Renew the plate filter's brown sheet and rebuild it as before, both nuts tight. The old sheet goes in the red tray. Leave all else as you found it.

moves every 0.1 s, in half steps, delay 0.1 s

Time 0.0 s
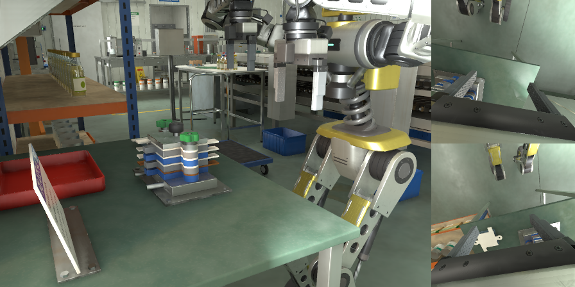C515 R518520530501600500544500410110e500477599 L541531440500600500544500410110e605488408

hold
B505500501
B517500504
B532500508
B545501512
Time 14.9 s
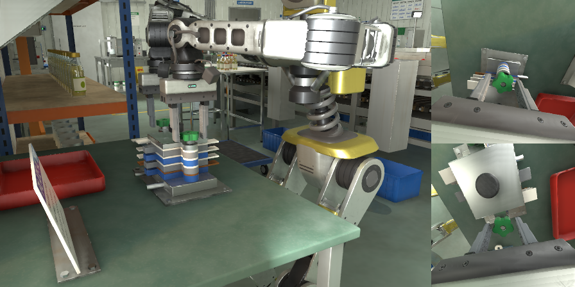C515 R466550479500600500404500471052e462479549 L485550444500600500404500470052e544500404

R500500500500618500500 L500500500500618500500
R500500500500618500500 L500500500500616500500e500498500
R502500500500616500500 L500500500500616500500
R500500500500616500500e511476494 L500500500500616502500
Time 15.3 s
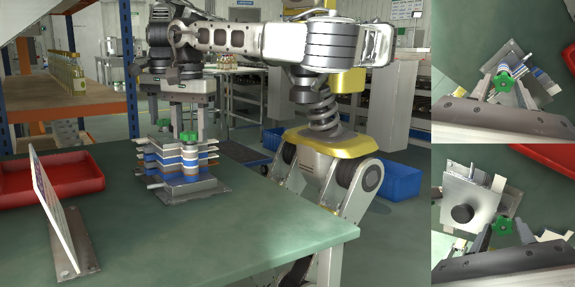C515 R466550479500600500424500565052e464474548 L485550444500600500424500565052e544501404

R500500500500616500500 L500500500500616502500
R500500500498616500500 L500500500500616500500
R500500500498616500500 L500500500500616500500e500498500
R500500500500608500500 L500500500500608500500
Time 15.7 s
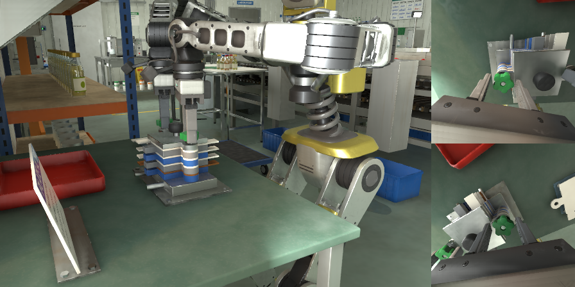C515 R466550479500600500492500600052e466470547 L485550444500600500491500600052e544501404

R500500500500568500500 L500500498500568500500
L500500500500524500500
R500500500
hold
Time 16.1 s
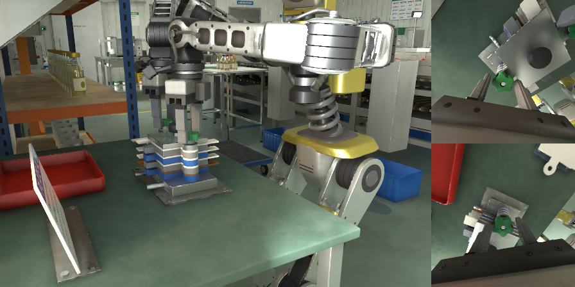C515 R466550479500600500543501590052e468467546 L485550444500600500543500590052e544501404

R502500500500500500477 L500500500500500500477
L500500500500498500500
R500500500500490500500 L500500502500490500500
R500500502502448500500e496506501 L500500502500450500500
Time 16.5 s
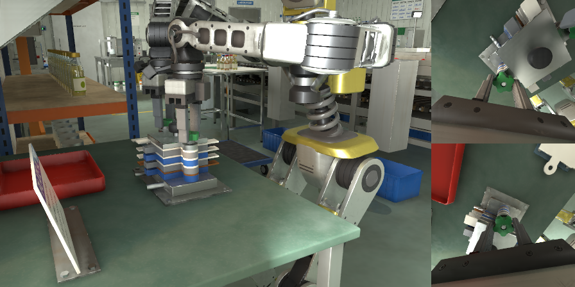C515 R466550479499600499543501590040e468467546 L485550444500600500542500591040e544501404

R500500502502404500500 L500500502502406500500
R500500502502386500500e491516504 L500500502502386500500e500496500
R500500502502384500500 L500500502500382500500
R500500502502384500500 L500500502502382500500
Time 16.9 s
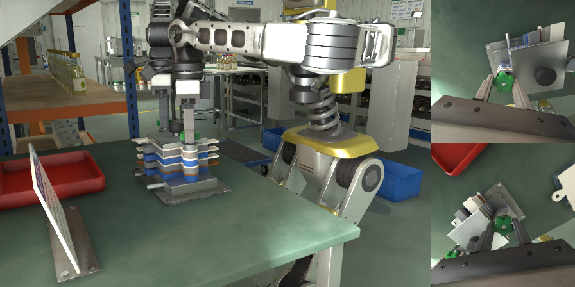C515 R467550479500600499473501596040e466471547 L485550444500600500473500596040e544501404

R498500502502384500500e494514501 L500500502502384500500e500496500
R498500500502384500500e489524504 L498500502502384500500
R498500500502384502500 L498500500502384500500
R498500500502384502500 L498500500500382500500
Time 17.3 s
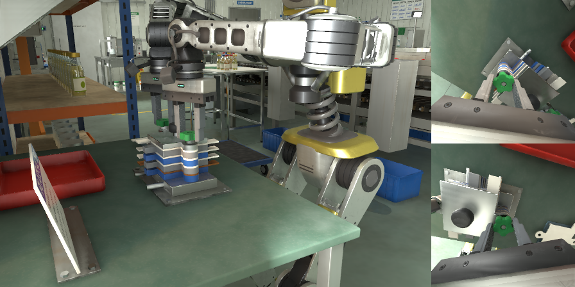C515 R467550479500600500408500540040e463477549 L485550444500600500408500540040e544500404

R498500500500382502500 L498500500500382500500
R498500500500382502500 L498500500500384502500e502498498
R498500498500384502500 L498500500500384502500
R498500498500384502500e498510500 L498500498500382500500e502494498
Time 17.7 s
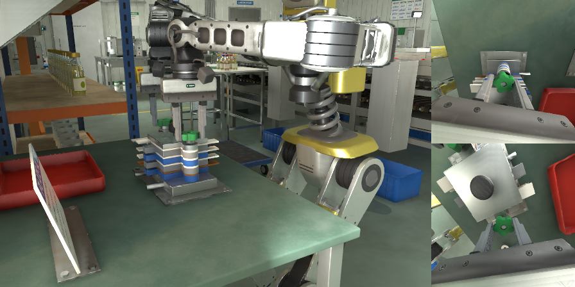C515 R467550479500600500407500463040e462480550 L485550445500600500407500464040e544500404

R498500498500382502500 L498500498500382500500
R498500498500382502500 L500500498500382500500
R498498498500384500500 L500500498500384500500
R501498496500384500500 L500500498500384500500e502494498
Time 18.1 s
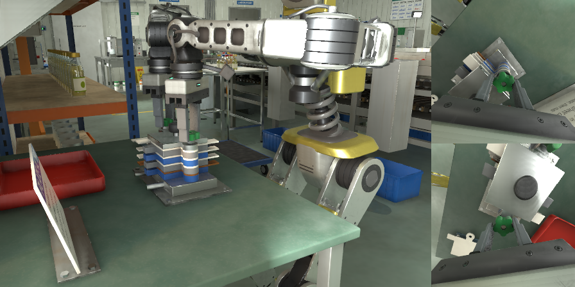C515 R466550479500600500471500404040e461483550 L485550445500600500471500404040e544500404

R501498496500384500500 L500500498500382500500
R500498498500382500500 L502500498500382500500
R500498498500382500500 L502500498500384500500e500496500
R502498498500384500500 L502500498500384500500
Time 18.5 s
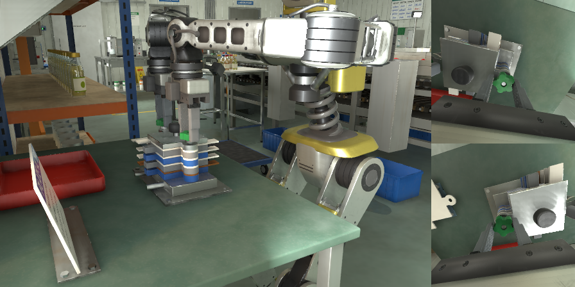C515 R466550479500600500565500424040e460487550 L484550444500600500565501424040e544499404

R502498498500392500500 L502500498500392500500
R502500498500432500500 L502500498500432498500e502492500
R502500498500476500512e502498498 L502500500500476500512
hold
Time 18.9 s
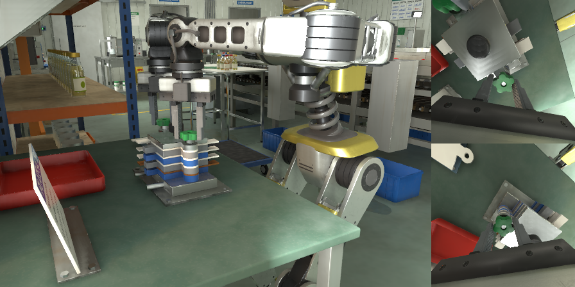C515 R466550479500600500597500475040e459489551 L484550444500600500597500475040e544498404

R502500500500510500500 L502500500500510500500
R500502502500552500500 L502502500500552498500
R500500500500596500500 L500500500500596500500
R500500500500614500500e504484501 L500500500500614500500
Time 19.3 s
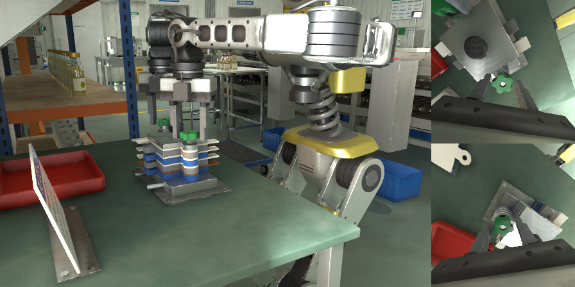C515 R466550479500600500588500452052e460488550 L485550444500600500588500452052e545498404

R500500500500616500500 L500498500500616500500
R500498500498616500500 L498498500500616500500
R500500500498616500500 L500500500500616500500
R500500500500616500500 L500500500500618500500e500498500
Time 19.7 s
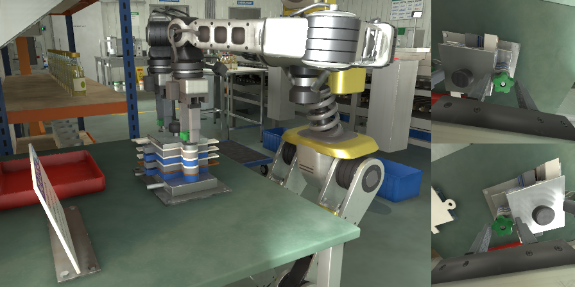C515 R467550479500600500518500402052e460485550 L485550444500600500518500402052e544500404

R500500500500616500500 L500500500500618500500
R500500500500618500500e505484497 L500500500500616502500
R500500500500618500500 L500502500500616502500
R500500500500616500500e507480497 L500500500500616500500
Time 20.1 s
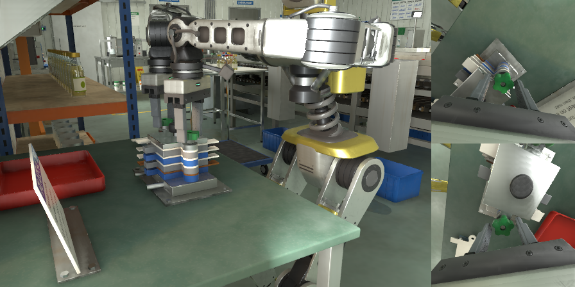C515 R466550479500600500434500425052e461481549 L485550444500600500434500424052e545500404

R500500500498616500500 L500500500498616500500
R500498500498616500500 L500500500500616500500e500498500
R500500500500616500500 L500500500500618500500
R500500500500616500500 L500500500500618500500
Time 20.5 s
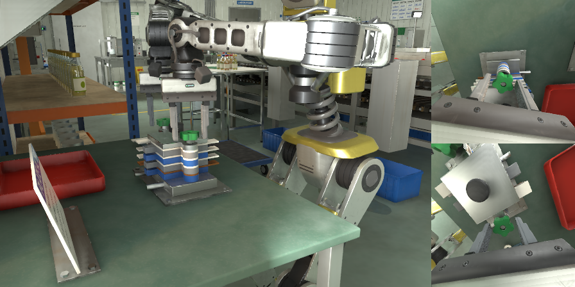C515 R466550479500600500400500493052e462478549 L485550444500600500400500492052e544500404

R500500500500616500500e509478496 L500500500500616500500
R500500500500616500500 L500500500500616500500
R500500500500618500500 L500500500500616500500e500498500
R500500500500618500500 L500500500500616500500
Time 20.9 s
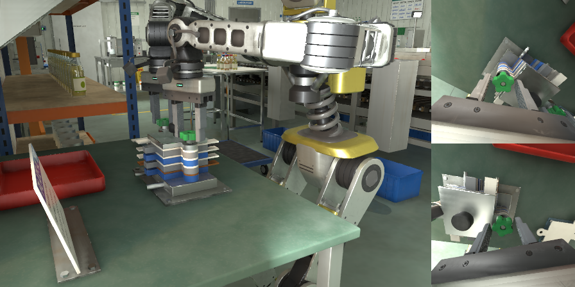C515 R466550479500600500431500573052e464474548 L485550444500600500432500573052e544501404

R500500500500616500500e514474492 L500498500500616502500
R500500500500616500500 L500500500500618500500
R502500500500608500500 L500500500500608500500
R500500500500566500500 L500500500500566500500e500498500
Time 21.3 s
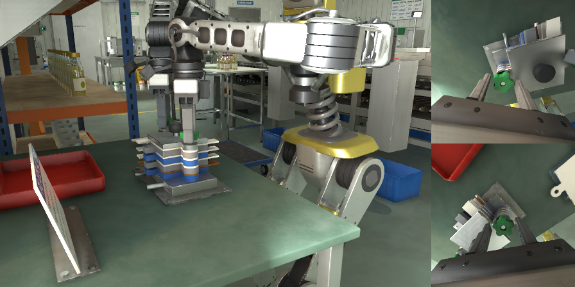C515 R466550479500600500514500599052e467469546 L485550444500600500514500599052e544501404

R500500500500522500500 L500500500500524500500
R500500500500504500500
hold
R500500500500498500477 L500500500500498500476
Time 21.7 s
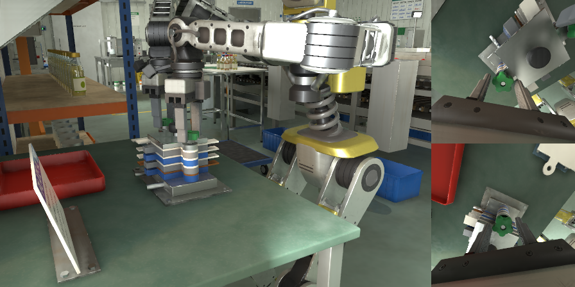C515 R466550479500600500543500590052e468467546 L485550444500600500543500590052e544501404

hold
R500500500500490500500 L500500500500490500500
R502500502500448500500 L502500502500448500500
R502500502500406500500e495510505 L502500502500406500500e500496500
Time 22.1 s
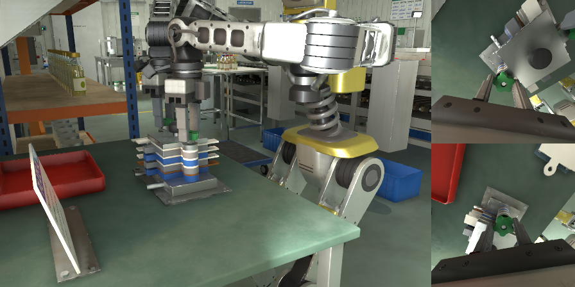C515 R466550479500600500540500592040e468467546 L485550444500600500540500592040e544501404

R500500502500388500500e490522508 L502500502502388500500
R500500502500384500500 L500500502502382500500
R500500502500382500500 L500500502500382500500
R500500502500382500500e491516506 L500500502500382500500e500494500
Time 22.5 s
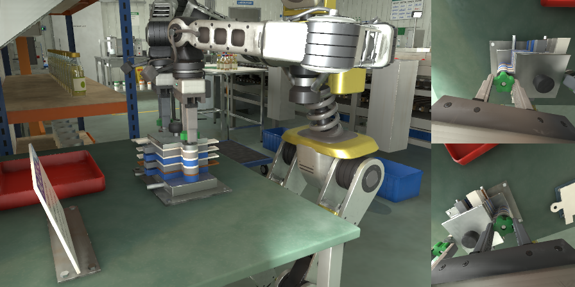C515 R467550479500600500463500593040e465472547 L485550444500600500463500593040e544501404

R498500502500384500500 L500500502500382500500
R498500500500384502500 L498500502500382500500
R498500500500384502500 L498500502500384500500
R498500500500384500500 L498500500500384502500e502496498
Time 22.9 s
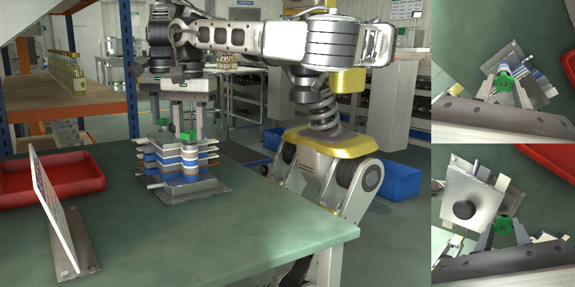C515 R467550479500600500404500529040e463476549 L485550444500600500404500529040e544500404

R498500500500382502500 L498500500500382500500
R498500500500382502500e497508504 L498500500500382500500e500494500
R498500498500384502500 L498500500500384502500
R498500498500384502500 L498500498500384500500
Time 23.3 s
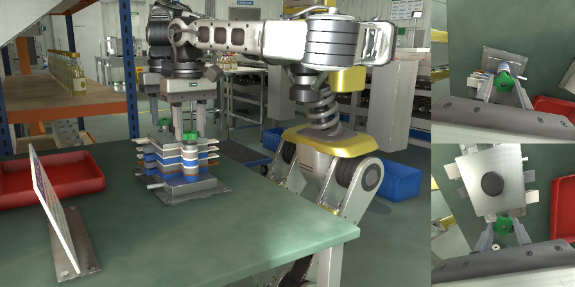C515 R467550479500600500418500443040e462480550 L485550445500600500418500443040e544500404

R498500498500384500500 L498500498500382500500e500496500
R498500498500382500500 L498500498500382500500
R498500498500382500500 L500500498500384500500
R500500498500384500500 L500500498500384500500e502494500
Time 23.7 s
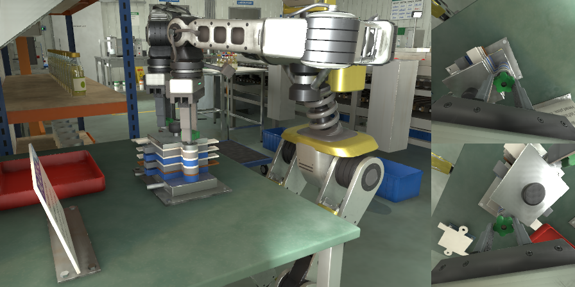C515 R467550479500600500492500400040e461483550 L485549445500600500492500400040e544499404

R500500498500384500500e498518500 L500500498500382500500
R500500498500382500500 L500500498500382500500
R500500498500382500500 L502500498500384500500
R500500498500392500500 L502500498500392500500
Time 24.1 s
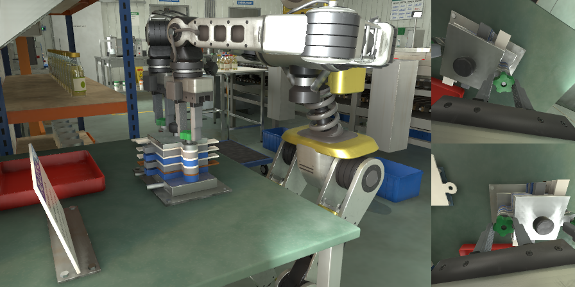C515 R466550479500600500573500431040e460487551 L484549445500600500573500432040e544498404

R502500498500432500500 L502500498500432500500
R502500498500476502512 L502500498500476500512
L502500498500498500500
R500500500500510500500e502492500 L502500500500512500500
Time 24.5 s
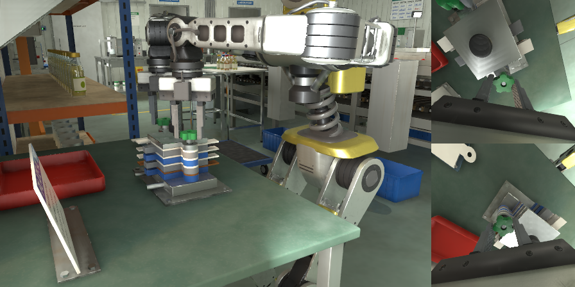C515 R466550479500600500597500477052e459489550 L485549444500600500597500478052e545498404

R500500500500552500500e502490500 L500500502500552500500
R500500500500596500500 L500500502500594500500
R500500500498614500500 L500500500500612500500
R500500500498616500500e504484501 L500500498500616500500e500500500
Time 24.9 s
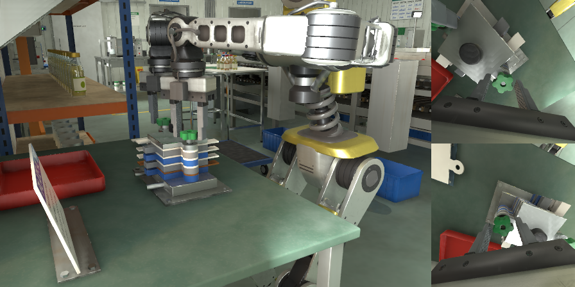C515 R467550479500600500582500442052e460487550 L485549444500600500582500443052e544498404

R500500500500616498500 L500500500500618500500
R500498500500616500500 L500500500500618500500
R500500500500616500500 L500500500500616500500
R500500500498616500500e504484499 L500500500500616500500e500498500
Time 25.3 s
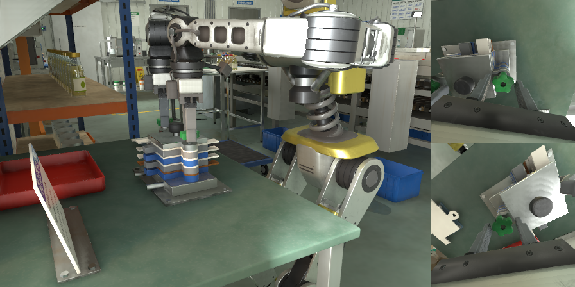C515 R466549479500600500507500400052e461485550 L485549444500600501506500400052e544499404

R500500500498618500500 L500500500500616500500
R502500500500618500500 L500500500500616502500
R500500500500616500500e505484497 L500500500500618502500
R500500500500616500500 L500502500500618500500
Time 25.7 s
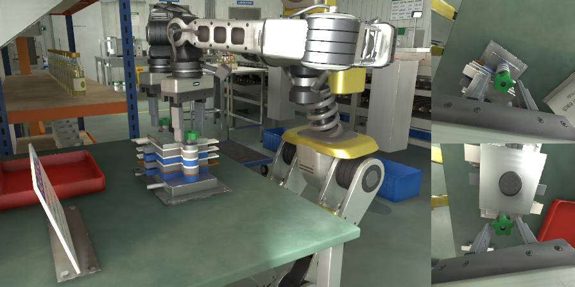C515 R467550479500600500419500441052e462481549 L485549444500600500419500441052e544500404

R500500500500616500500 L500500500498616500500e500500500
R500500500500616500500e509478498 L500500500498616500500
R500500500498616500500 L500500500500616500500
R500500500498616500500 L500500500500616500500e500498500
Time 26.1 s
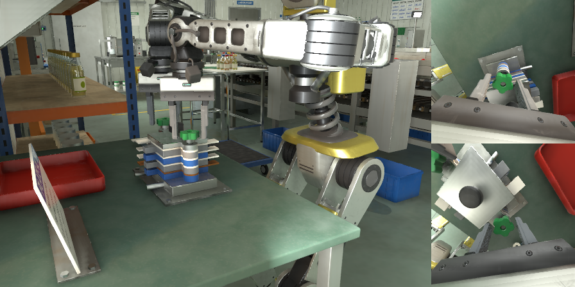C515 R466549479500600500401500515052e463477549 L485549444500600500401500515052e544500404

R500500500500618500500 L500500500500616500500
R500500500500618500500 L500498500500616500500
R500500500500616500500e512476492 L500500500500618500500
R500500500500616500500 L500500500500618500500
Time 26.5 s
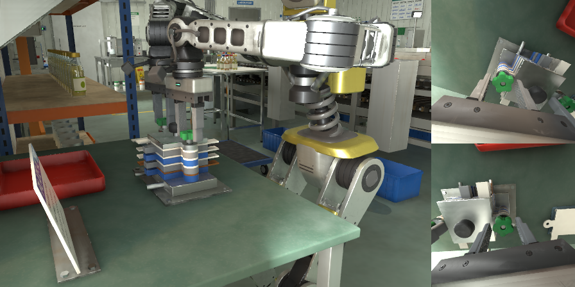C515 R466549479500600500450500587052e465473548 L485549444500600500449500586052e544501404

R500500500500616500500 L500500500500616500500
R500500500500608500500 L500500500500608500500e502498498
R500500500500566500500 L500500500500568500500
R500498500500522500500 L500500500
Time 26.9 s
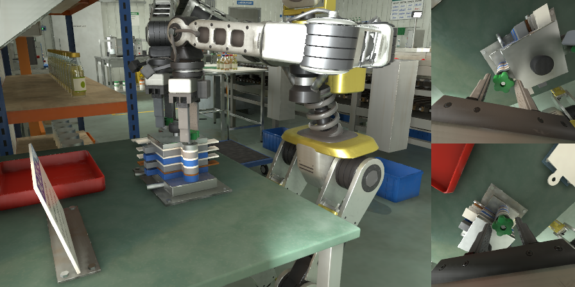C515 R466550479500600500539500592052e468468546 L485549444500600500539500592052e544501404

R500500500500504500500
hold
hold
hold
hold
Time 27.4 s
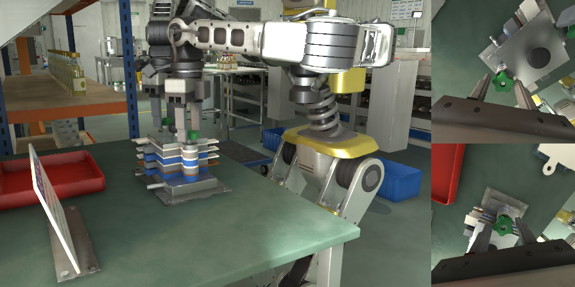C515 R466549479500600500543500590052e468468546 L485549444500600500542500591052e544501404

R500500500500498500477 L500500500500500500477
R500500500500490500500 L500500500500490500500
R500500500500448500500 L502500502500450500500
R500500500500406500500 L502500502500406500500
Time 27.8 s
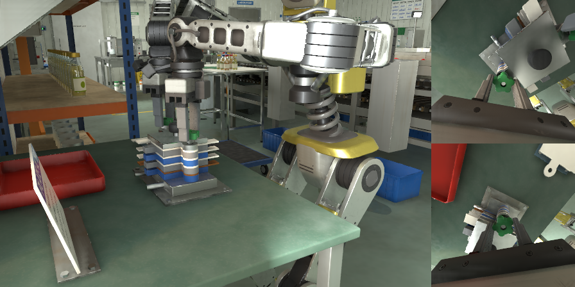C515 R466550479500600500526500596041e467469546 L485549444500600500527500596041e544501404

R500500500500388500500e490518508 L502500502502386500500e502496498
R500500500500384500500 L500500502502382500500
R500500500500382500500 L500500502500384500500
R500500500500382500500e493514507 L500500502500384500500e500496500
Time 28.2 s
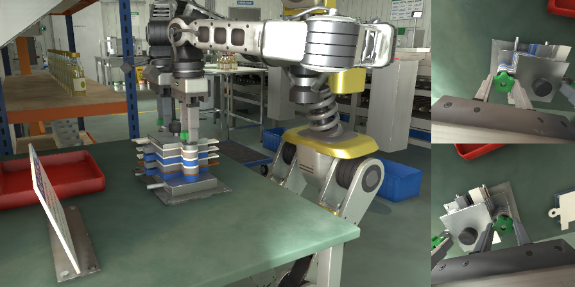C515 R467549479500600500452500588041e465472548 L485549444500600500452500588041e544500404

R500500500502384500500 L500500502502382500500
R498500500502384500500 L500500500502382500500
R498500500500384500500 L500500500500384500500
R498500500500384502500 L498500500500384500500e500496500
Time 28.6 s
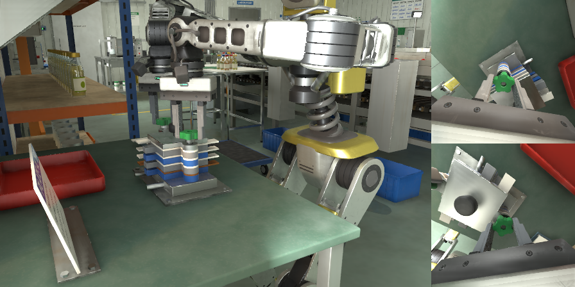C515 R467549479500600500402500518041e463477549 L485549444500600500402500518041e544500404

R498500500500382502500 L498500500500382500500
R498500498500382500500 L498500500500382502500e502496498
R498500498500384500500 L498500500500384500500
R498500498500384500500 L498500500500384500500e500494502
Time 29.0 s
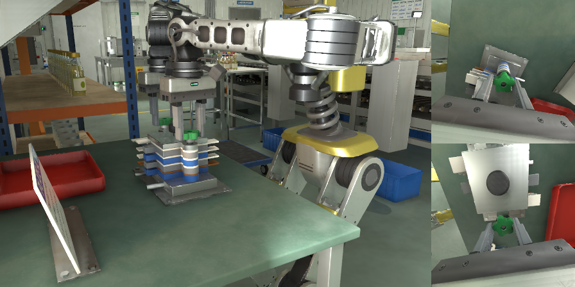C515 R467549479500600500424500435041e461480549 L485549444500600500424500435041e544500404

R498500498500384500500e497520504 L498500500500382500500
R498500498500384500500 L500500498500382500500
R500500498500382500500 L500500498500384500500
R500500498500382500500e498510502 L500500498500384500500
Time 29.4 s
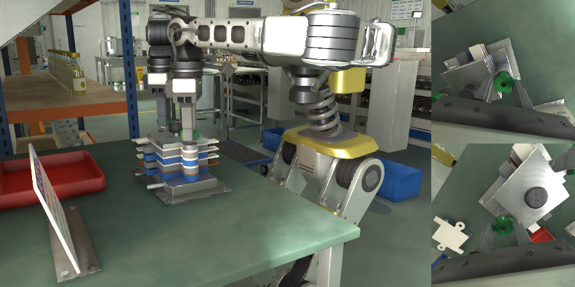C515 R466549479500600500503500400041e461484550 L485549445500600500503500400041e544498404

R500500498500384500500 L500500498500382500500
R500500498500384500500 L500500498500382500500
R500500498500382500500 L500500498500384500500e500496500
R500500498500390500500 L502500498500392500500
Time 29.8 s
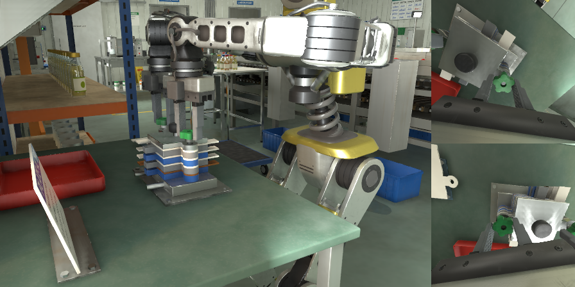C515 R466549479500600500580500440041e460487551 L485549444500600500580500440041e544499404

R500500498500432500500 L502500498500432500500
R500500500500478500511 L502500498500476500512
L502500500500498500500
R500500500500508500500 L500500500500510500500
